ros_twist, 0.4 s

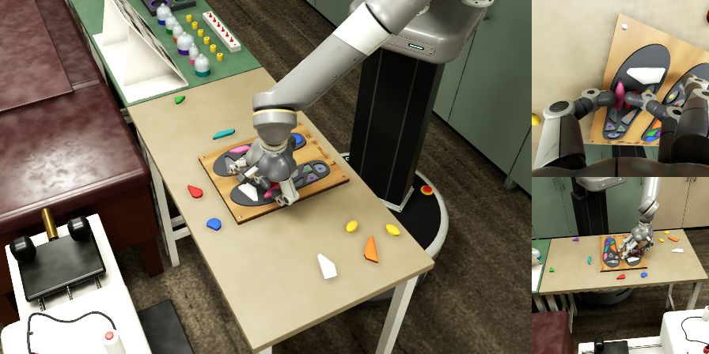R 559 -76 37, -10 -9 -99, -28 -95 12, 13, tips 0 -20 158, 30 106 170, 0 17 160, -30 106 170. Base. Camera 1303 374 986, -59 -37 -72, -52 85 -1

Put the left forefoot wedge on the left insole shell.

twist: {linear: {x: -0.001, y: 0.001, z: -0.008}, angular: {x: 0.00, y: 0.00, z: 0.00}}
gripper: {position: 0.000}
thumb: {thumb_x: 0.000, thumb_y: 0.000, thumb_z: 0.000}
index: {index_x: 0.000, index_y: 0.000, index_z: 0.000}
middle: {middle_x: 0.000, middle_y: 0.000, middle_z: 0.000}
ring: {ring_x: 0.000, ring_y: 0.000, ring_z: 0.000}
cmd_vel: {linear: {x: 0.000, y: 0.000}, angular: {z: 0.000}}
